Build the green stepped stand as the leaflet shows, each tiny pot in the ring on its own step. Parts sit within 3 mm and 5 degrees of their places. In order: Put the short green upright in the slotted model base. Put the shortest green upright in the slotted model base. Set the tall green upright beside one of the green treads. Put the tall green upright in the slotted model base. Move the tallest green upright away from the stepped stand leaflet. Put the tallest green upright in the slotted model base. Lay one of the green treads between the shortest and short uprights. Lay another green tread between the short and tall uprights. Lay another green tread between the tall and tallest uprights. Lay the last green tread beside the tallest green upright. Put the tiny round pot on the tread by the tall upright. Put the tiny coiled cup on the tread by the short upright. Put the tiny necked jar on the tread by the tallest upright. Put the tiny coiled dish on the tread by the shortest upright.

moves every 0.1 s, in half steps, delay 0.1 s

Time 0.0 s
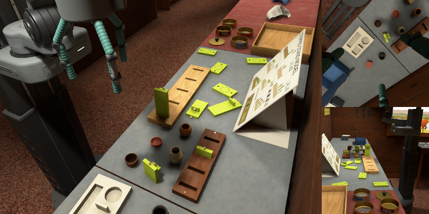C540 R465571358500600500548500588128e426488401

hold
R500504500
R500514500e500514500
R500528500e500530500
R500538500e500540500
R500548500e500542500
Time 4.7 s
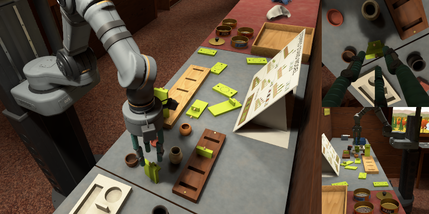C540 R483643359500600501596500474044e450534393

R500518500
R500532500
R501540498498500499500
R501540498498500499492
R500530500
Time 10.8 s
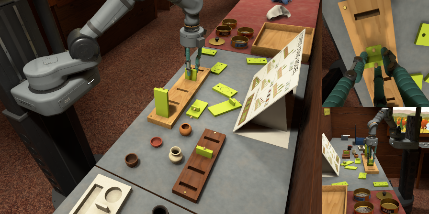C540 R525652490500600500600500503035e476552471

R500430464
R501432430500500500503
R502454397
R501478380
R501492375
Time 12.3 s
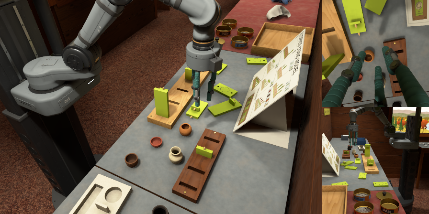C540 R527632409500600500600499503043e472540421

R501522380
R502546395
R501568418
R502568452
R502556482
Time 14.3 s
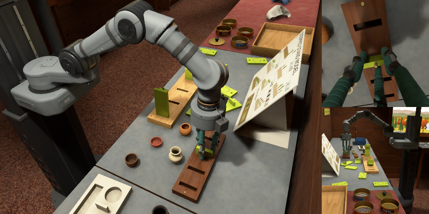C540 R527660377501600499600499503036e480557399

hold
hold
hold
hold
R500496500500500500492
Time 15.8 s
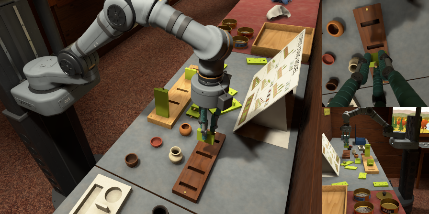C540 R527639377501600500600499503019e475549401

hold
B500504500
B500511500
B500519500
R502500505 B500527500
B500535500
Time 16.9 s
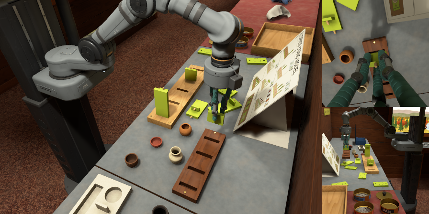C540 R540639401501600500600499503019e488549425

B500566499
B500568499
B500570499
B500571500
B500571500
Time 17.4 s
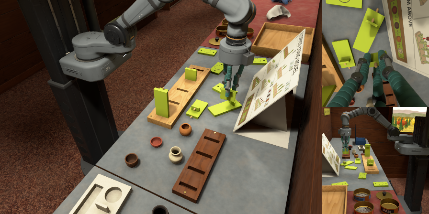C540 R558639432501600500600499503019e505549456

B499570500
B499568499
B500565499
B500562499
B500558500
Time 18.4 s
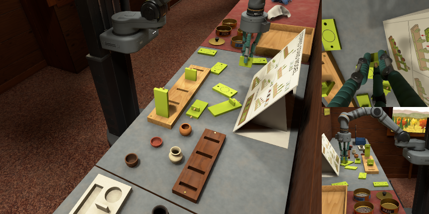C540 R589639490501600500600499502019e537549513

B500519499
B501511500
hold
hold
hold
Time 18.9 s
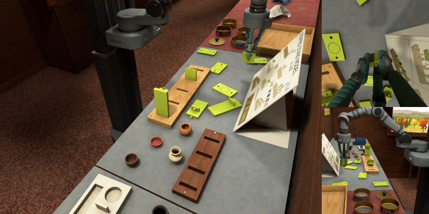C540 R593639497501600500600499502019e541549521

hold
hold
R484480505
R459464509
R424474518
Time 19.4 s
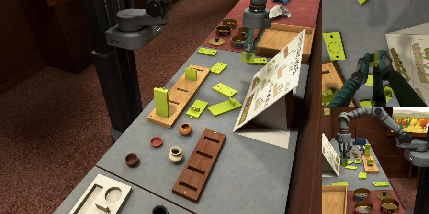C540 R592638497501600500600499502019e539548521

R397500530
R383516534
R379522532
R379526532
R381528531503500503500
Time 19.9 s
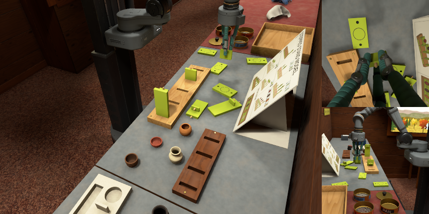C540 R565637504502600499600498502019e520532530

R388536531
R400546527
R433552517
R470550509
R490532503
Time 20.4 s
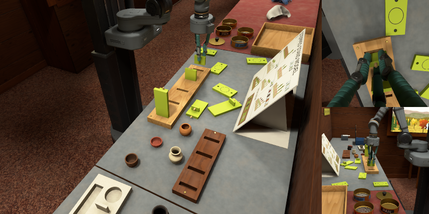C540 R538648511502600500600498502019e509527532

hold
hold
hold
R503508497498500499500
R506514496
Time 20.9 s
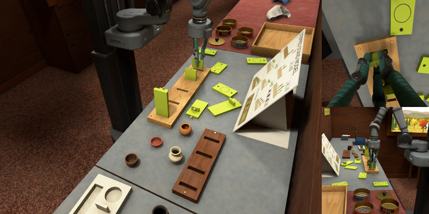C540 R537652511501600500600499502019e512528531

R503518497497500501500
R501518498
R500522500
R500524500
R500516500
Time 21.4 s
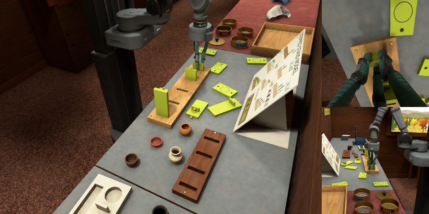C540 R537657510500600499600500502019e516531528

hold
hold
hold
R500500500500500500516
hold
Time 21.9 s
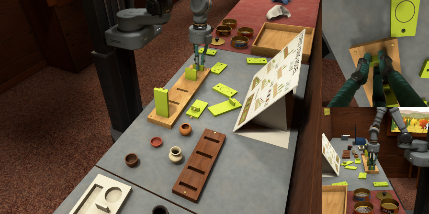C540 R537659510501600499600499502019e517532527

hold
hold
hold
hold
R500486500
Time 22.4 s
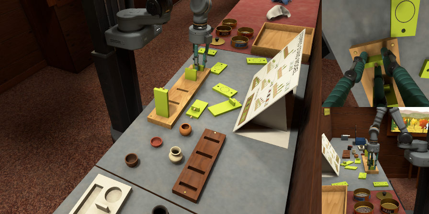C540 R537659510501600499600499502035e517532527

R500462500
R498440487500504500500
R494426462500512500500
R488436430502522501500
R483460403502536501500
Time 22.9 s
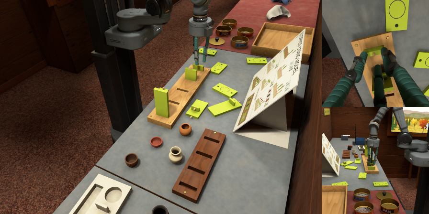C540 R537647507501600498600499498035e509527532

R481480390502546501500
R480486385500550500500
R480488385500548500500
R480488387500548500500
R480490387498548499500
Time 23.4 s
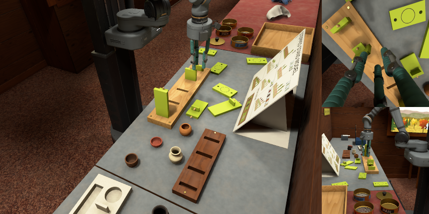C540 R532640478501600500591499459035e505529516

R480492385498548499500
R482500388498548499500
R482512388500548500500
R484532399499544497500
R486556417498536499500
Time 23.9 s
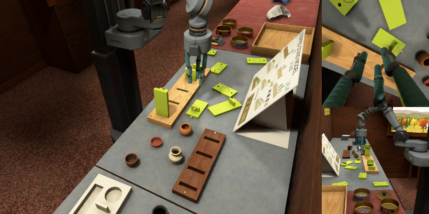C540 R527639448500600501563500423035e504538494

R492566444498524499500
R498560474496512499500
R501540492496504499500
hold
hold
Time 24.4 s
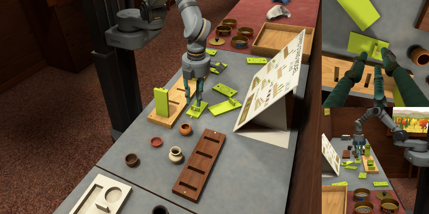C540 R525654434501600501546500411035e505549480

hold
hold
R500524500
R501544498500500500493
R503548499
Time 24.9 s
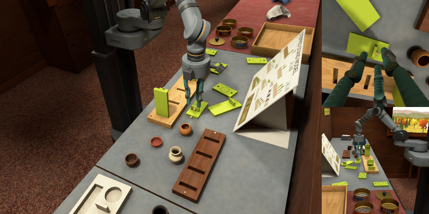C540 R525656435501600500547499412035e505549480

R503536499498500499473
R500518500
hold
R500500500
hold
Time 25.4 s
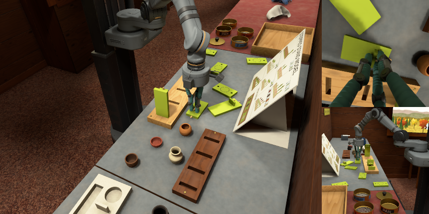C540 R525664434501600499547499412013e507553478

R500500500500498500494
R500496500
R503472503500496500500
R509446511499488502504
R527434533499462502500
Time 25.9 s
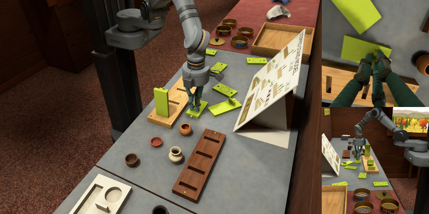C540 R526661434501600499548499412012e506552479

R548436557500434500500
R564456573502418501500
R571480582501410503500
R573500582499408502500
R573508582500408500500
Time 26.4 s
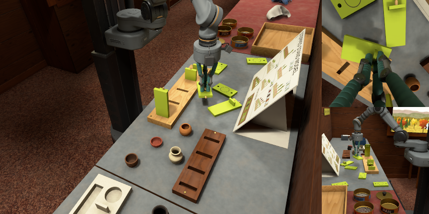C540 R539648450501600499590499456012e512542492

R573510584502408501500
R573512584502408501500
R573514582500408500500
R573514582500408500500
R573514584502408501500
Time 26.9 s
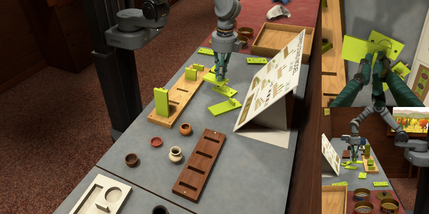C540 R558651473500600499591500541012e523541505

R571514582502410501500
R570526579501420498500
R562538572501434498500
R541544548501460498500
R520544522501484498500
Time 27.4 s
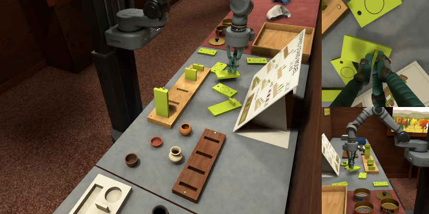C540 R577657495500600499536501593012e536546515

R505528504
hold
hold
R500500500500500500516
hold
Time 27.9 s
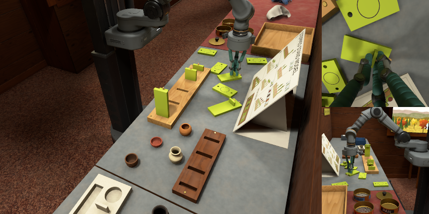C540 R580663498501600500529500596012e539550516

hold
hold
hold
hold
R501498498
R500480500
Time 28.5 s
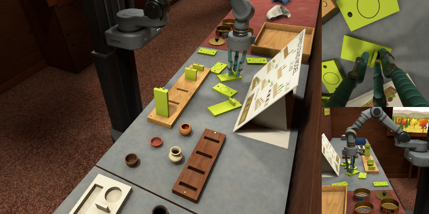C540 R580663498501600500529500596029e539550516

R500460500500502500509
R500460500500510500500
R504472499500520500521
R510482501500534500500
R514486503500548500520
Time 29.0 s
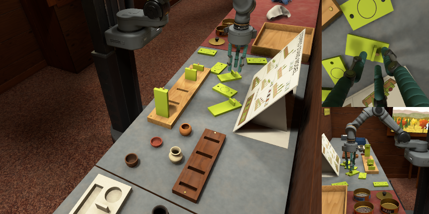C540 R580656498501600500537500593042e537546517

R518488504500554500500
R520492505500554500518
R521496505500554500500
R521498505500554500517
R520500505500554500500
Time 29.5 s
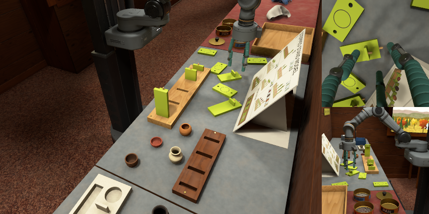C540 R585653499501600500576500565072e539547519

R520506505501554498500
R516518503501546498500
R512526502500536500500
R506518500498520499500
R502506501
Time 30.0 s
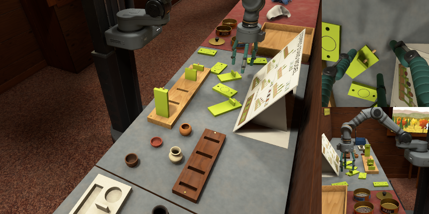C540 R589656500500600500597500525082e543552520

hold
R500500500500500500500
hold
hold
R500520500
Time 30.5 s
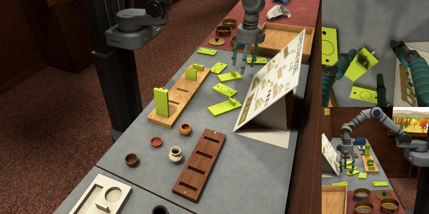C540 R590657500501600499597500522082e543552521

R499542502502500501495
R501548503
R502540501500500500477
R500524500
R500510500
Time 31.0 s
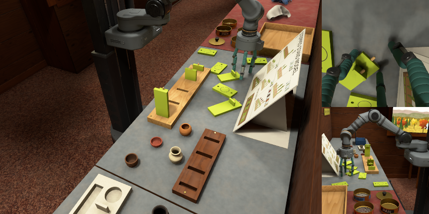C540 R590666500500600500598500522071e546557519

hold
hold
hold
R502504501501500498504
hold
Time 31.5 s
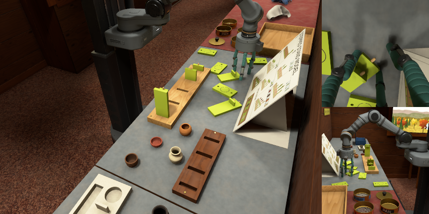C540 R590667500500600500597500522065e547558519

R500498500500500500500
R497476497499494502500
R487450494495484502500
R469440487489460509500
R451448483481436519500
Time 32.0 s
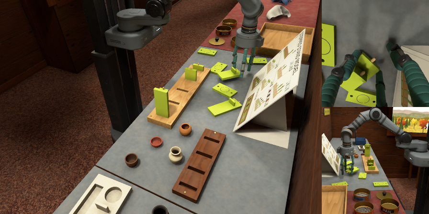C540 R588660499499600497595501531065e544554520

R448462478476424526500
R450472479477422530500
R452476479482422534500
R452478479483424538500
R450480479486426542500
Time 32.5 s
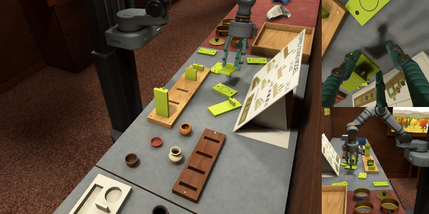C540 R574651494486595473549530582065e540546527

R450478479487426544500
R450478479489428549500
R451478481492432554500
R452478479493434557500
R452478479494436559500
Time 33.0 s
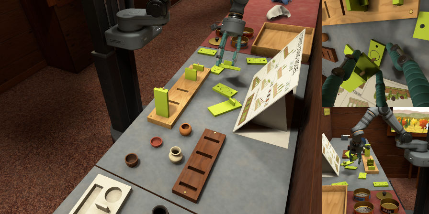C540 R561645488473582450471543586065e539543533

R450478479496440562500
R451476481499444565500
R451476481500448568500
R451478481501452570500
R451478481502454573500
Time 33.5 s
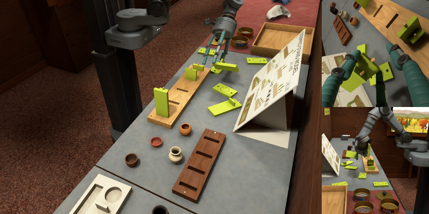C540 R548639482462561431415507552065e542545537

R453476482504458575500
R453476482506464576500
R453478482507468578500
R453478482508472581500
R453476482510476582500
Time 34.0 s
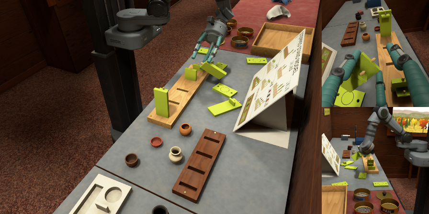C540 R535633477455535418421442519065e547551539

R453476482510480582500
R450478481510484582500
R442484478510490582500
R436494476510494575500
R451516483506496549500
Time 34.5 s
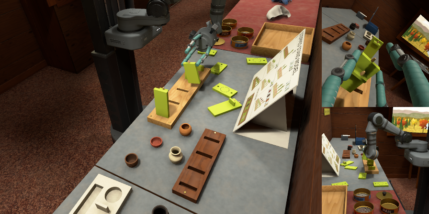C540 R520627471452506413483401502065e554562536

R473532493504500520500
R490524499502502507500
hold
R498502499501500498500
hold
